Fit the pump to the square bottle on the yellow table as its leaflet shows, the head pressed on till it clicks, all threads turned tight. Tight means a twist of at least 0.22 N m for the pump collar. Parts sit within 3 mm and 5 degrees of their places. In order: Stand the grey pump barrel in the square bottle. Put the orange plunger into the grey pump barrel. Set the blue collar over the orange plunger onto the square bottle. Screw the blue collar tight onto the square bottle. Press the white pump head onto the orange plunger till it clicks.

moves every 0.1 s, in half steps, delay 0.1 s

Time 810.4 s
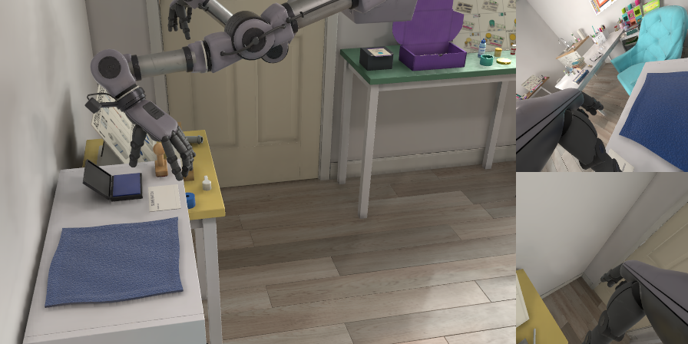C529 R437642729498600499450500586096t515488623i526605624m505606625r484606622l460602603e511648708 L447656523498600499408498539096t515512623i526395624m505394625r484394622l460398603e495601573

hold
B499499504
B496498513
B492496526
B488494539
B484492551
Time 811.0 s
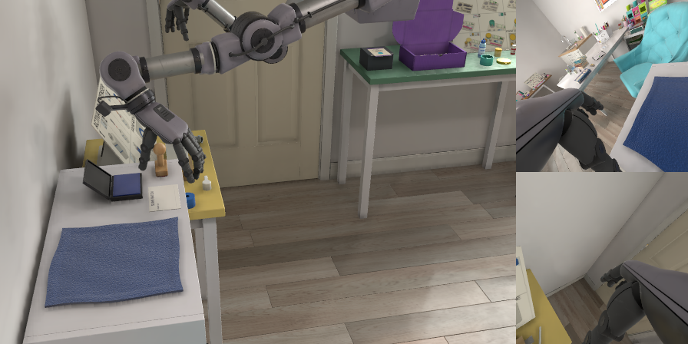C529 R435642723498600499445500584096t515488623i526605624m505606625r484606622l460602603e510648707 L455656518498600499406498534096t515512623i526395624m505394625r484394622l460398603e499601571

B481491560
B479489568
B477488575
B477487578
B476487579
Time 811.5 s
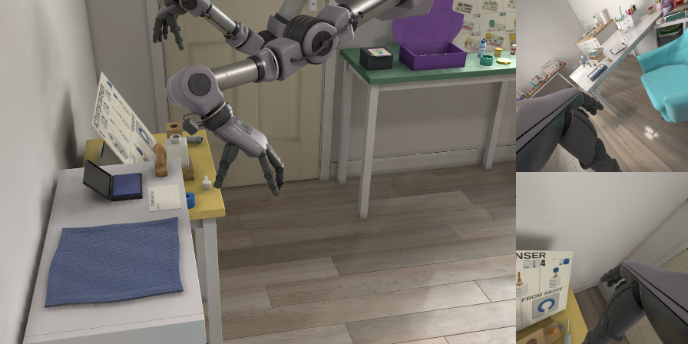C529 R431642696499600499427500569096t515488623i526605624m505606625r484606622l460602603e508648699 L500656502498600498401498511096t515512623i526395624m505394625r484394622l460398603e528601564

B477487577
B477488574
B480489568
B482491559
B485492551
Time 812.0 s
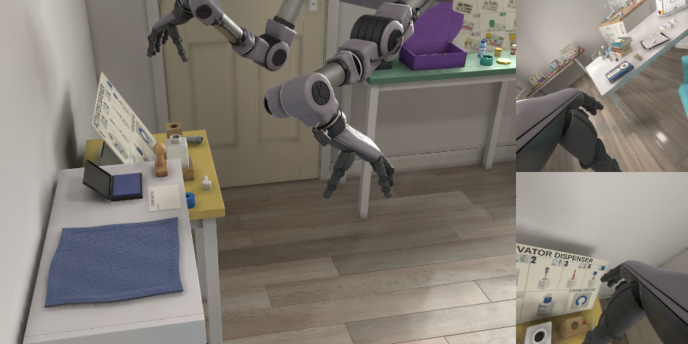C529 R435642666499600498412500547096t515488623i526605624m505606625r484606622l460602603e508648689 L552656497498600498401498484096t515512623i526395624m505394625r484394622l460398603e564601565

B488494538
B492496526
B497499511
hold
hold
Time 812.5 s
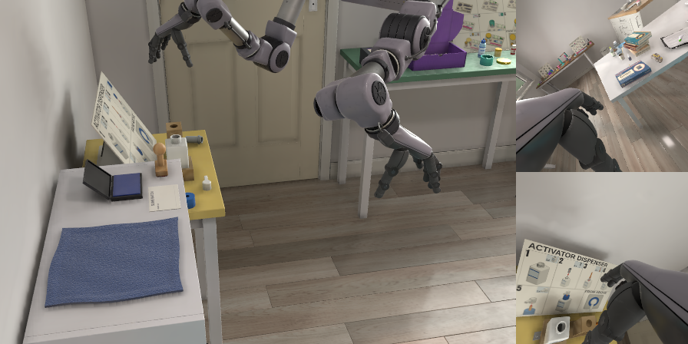C529 R438642655499600498407500538096t515488623i526605624m505606625r484606622l460602603e509648684 L573656499498600498403498474096t515512623i526395624m505394625r484394622l460398603e580601568

hold
hold
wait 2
Rm500496500
Rm500476497r501484501l501495502
Rm500450480r504456492l506472506
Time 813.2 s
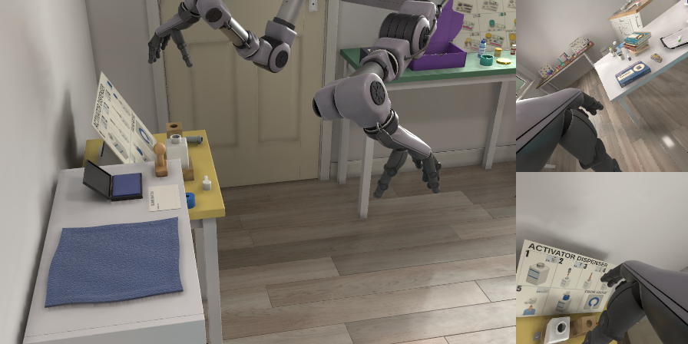C529 R438642655499600498407500538096t515488623i526605624m505605625r484606622l460602603e509648685 L572656499499600498403498474096t515512623i526395624m505394625r484394622l460398603e580601568

Ri500499500m500446456r505439464l512444490
Rm500467457r503454448l511444461
Rm500489475r501481459l506469454
Ri500501500l501494471
Rm500499495r500501493l499501489
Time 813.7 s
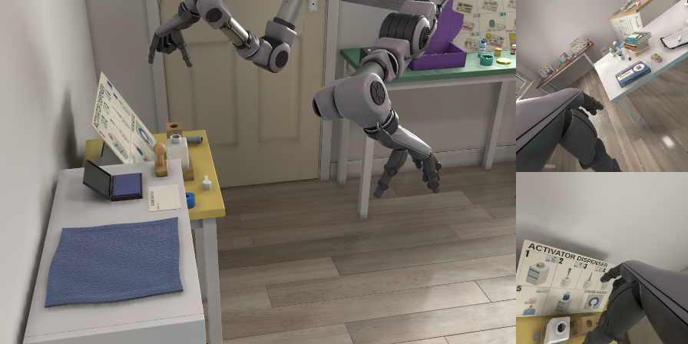C529 R438642655499600498407500538071t515488623i526604625m505544579r489539574l473536571e509648685 L572656499499600498403498474096t515512623i526395624m505394625r484394622l460398603e580601568

Rt500501500i499495501l500500496
R504508509t500504501i499491501
R507520520503496499500t500507501i499489500r500500499
R514540531507488500500t500509501i499490500
R518554538513480498500t500510500i499490500
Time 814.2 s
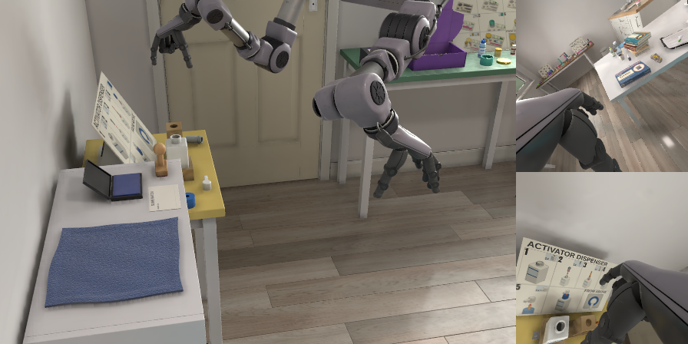C529 R439644657499600498407500537063t515492624i525596626m505543574r489540567l473537560e510649687 L572656499499600498403498474096t515512623i526395624m505394625r484394622l460398603e580601568

R518558538517474498500t500511500i499490500
R515556534519470499500t500511500i499490500
R514552531521468500500t500511500i499490500
R515552530522468501500t500511500
R515552530521466503500t500511500i500495500
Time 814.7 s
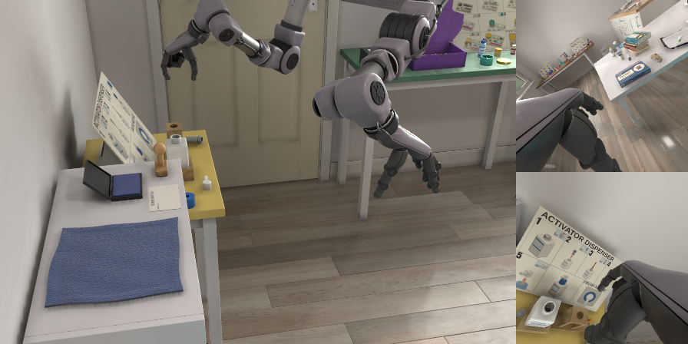C529 R443658667499599513401497514038t515509624i523579626m505543574r489540566l473537560e519655702 L572656499499600498403498474096t515512623i526395624m505394625r484394622l460398603e580601568

R515554530520466505500t500501500
R514554531519466506500t501516497i498480495m500500498r500500498l500501498
R515552530518468508500t500499500i500498500m500500501r500499500l500500499
R517552531518468508500t499500500i500503501m500500501r500500501
R517554531518466508500t499497501m500500501r500500501l500500501
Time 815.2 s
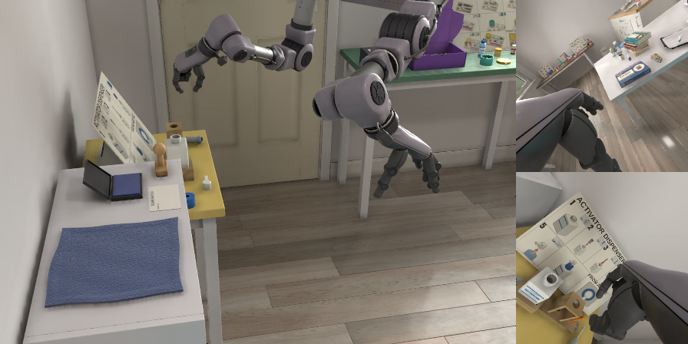C529 R446672675488595530402493483015t516524623i522564623m505543573r489540565l473538559e531658717 L572656499499600498403498474096t515512623i526395624m505394625r484394622l460398603e580601568

R516554532519466511500
R516552532516468512500
R516554532515468513500
R516554532514466515500
R516554532514466515500
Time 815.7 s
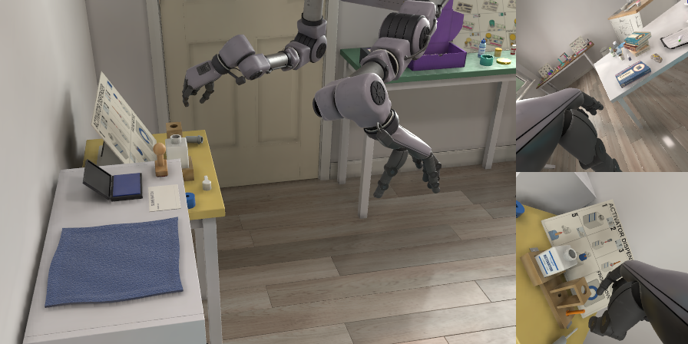C529 R450685684469587539412489453022t515520624i523572626m505543574r489540566l473538560e544655733 L572656499499600498403498474096t515512623i526395624m505394625r484394622l460398603e580601568

R516554532513468517500
R513554533511468518500
R515554534511466518500
R514554536511466518500
R513554533508468518500
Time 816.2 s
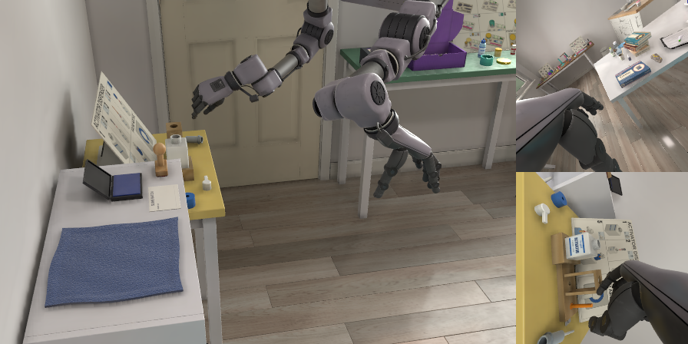C529 R453699692445575536432485428022t515520624i523572626m505543574r489540566l473538560e550648750 L572656499499600498403498474096t515512623i526395624m505394625r484394622l460398603e580601568

R513554533505468519500
R514558536505466519500
R512562539504468516500
R509566540503474515500
R503558534501482510500
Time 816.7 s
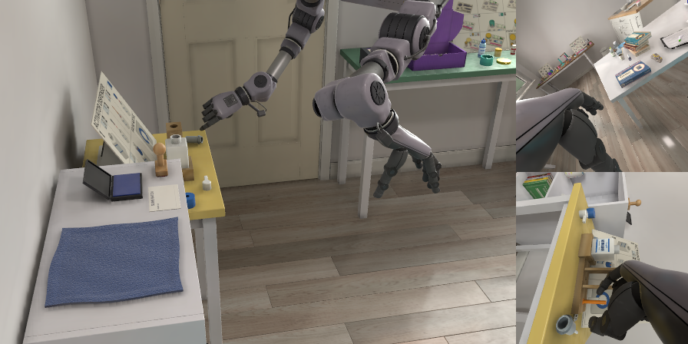C529 R457713701424562522459482411022t515520624i523572626m505543574r489540566l473538560e542639763 L572656499499600498403498474096t515512623i526395624m505394625r484394622l460398603e580601568

R499542522498490503500
R496522511
hold
hold
hold
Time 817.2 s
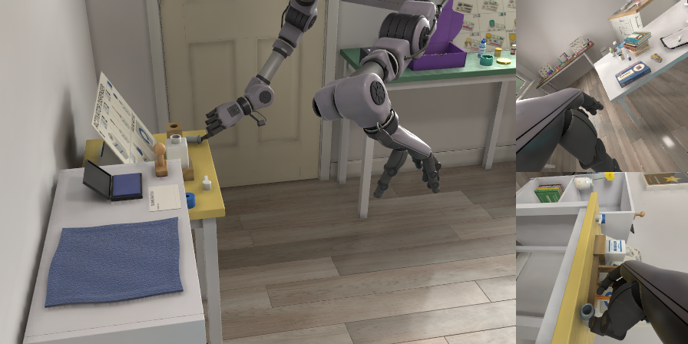C529 R457723706420558515468480407022t515520624i523572626m505543574r489540566l473538560e537639764 L572656499499600498403498474096t515512623i526395624m505394625r484394622l460398603e580601568

hold
R492510502
R484518504
R478520506502498501500
R479518504t500502500i500498500
R481516505t500505500i499495500
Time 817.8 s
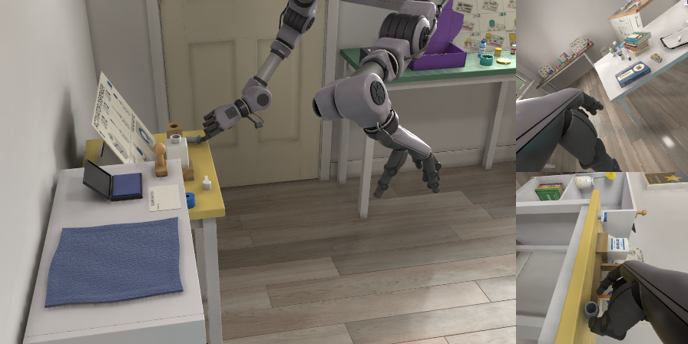C529 R454726707420558515468480407022t515520624i523572626m505543574r489540566l473538560e535640762 L572656499499600498403498474096t515512623i526395624m505394625r484394622l460398603e580601568

R485512503
R490506501t500504500i499495500
Rt500504500i499495500
Rt500504500i499495500
R500500500t500504500i499495500
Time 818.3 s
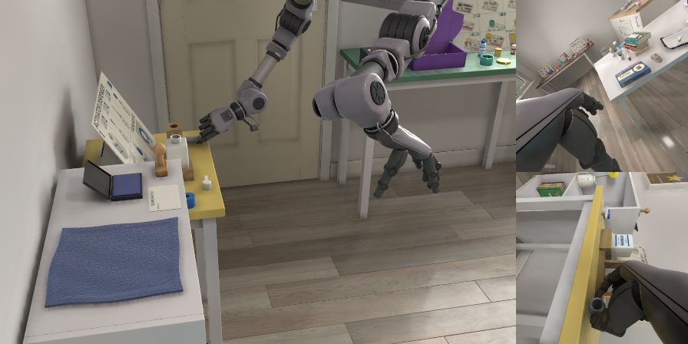C529 R451728708420558515469481407013t515526624i522565626m505543574r489540566l473538560e532641760 L572656499499600498403498474096t515512623i526395624m505394625r484394622l460398603e580601568

Rt500501500i499494500
Rt501504499i500494498
Rt502513496i499488495m500500497r500500497l500500498
Rt503521493i499482492
Rt503522493i499481492m500500497r500500497l500500497
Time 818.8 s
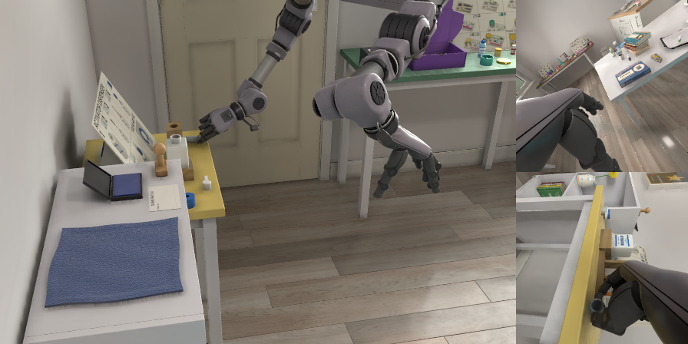C529 R451728708420558515469481407009t515528624i522561625m505543574r489540566l473538559e532641760 L572656499499600498403498474096t515512623i526395624m505394625r484394622l460398603e580601568

R505490499498500499500i498480492m500500497r500500497
R511478497499500497500m500500497r500500497l500500498
R519462495500502493500m500500497r500500497l500500498
R524450491497504489500m500500497r500500497l500500498
R527436485496506479500
